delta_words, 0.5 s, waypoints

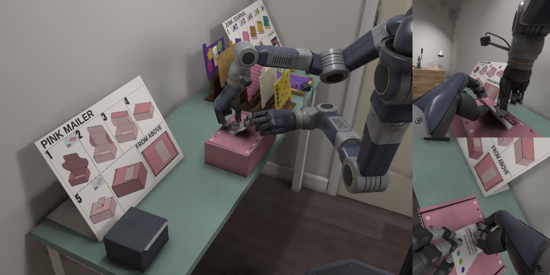R 87 716 1149, 36 93 -2, -93 36 -9, 3, tips 15 36 124, 23 54 125, 6 54 124, -10 40 66, -21 39 59. L 132 680 1101, -84 45 31, 53 53 66, 16, tips 13 -28 125, 24 -56 125, 7 -63 126, -10 -41 61, -22 -40 56. Base. Camera 815, 0 56 83, 100 1 0

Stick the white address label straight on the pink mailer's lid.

R right 3 down 10 away 2 tipright 1 open 15t500500500i503516504m501514505r500500500l500500500 L right 0 open 41t504523498i500479501m500486500r500501504l501501502 B500500500
